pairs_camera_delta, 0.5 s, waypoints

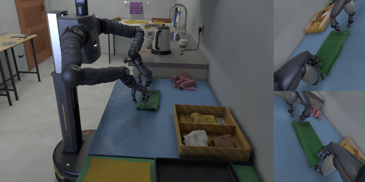R 13 59 1293, -2 90 43, 91 -16 37, 26, tips 15 26 124, 21 68 125, 4 68 125, -12 68 122, -27 70 110. L 45 -42 1493, -2 90 43, -78 -29 55, 25, tips 15 -27 124, 21 -67 126, 4 -67 125, -13 -67 121, -27 -70 110. Base. Camera 670, 2 -90 -43

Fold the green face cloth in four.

R: position x=+17 y=-14 z=-8 rotation rx=+1.1 ry=-17.6 rz=-9.2 grip=+1 thumb thumb_x=+0 thumb_y=-1 thumb_z=+0 index index_x=+0 index_y=+1 index_z=+0 middle middle_x=+0 middle_y=+1 middle_z=+0 ring ring_x=+0 ring_y=+1 ring_z=+0 little little_x=+0 little_y=+1 little_z=+0 | L: position x=+17 y=-93 z=+33 rotation rx=+0.0 ry=+0.0 rz=-0.1 grip=+1 thumb thumb_x=+0 thumb_y=+1 thumb_z=+0 index index_x=+0 index_y=-1 index_z=+0 middle middle_x=+0 middle_y=-1 middle_z=+0 ring ring_x=+0 ring_y=-1 ring_z=+0 little little_x=+0 little_y=-1 little_z=+0 | base forward=+0 left=+0 turn_left=+0.0
